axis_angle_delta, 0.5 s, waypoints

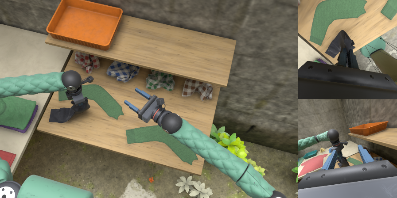R 629 -62 400, 36 93 0, 93 -36 0, 65. L 623 213 211, 0 0 -100, -76 -65 0, 7. Base. Camera -19 -317 1705, 45 12 -89, 28 -96 1

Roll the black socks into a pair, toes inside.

right position: 0.0 -0.1 0.0
left position: 0.3 2.1 8.7; rotation: 0.03 0.00 -1.00 13.2; gripper: 0.5
base: 0.0 0.0 0.0
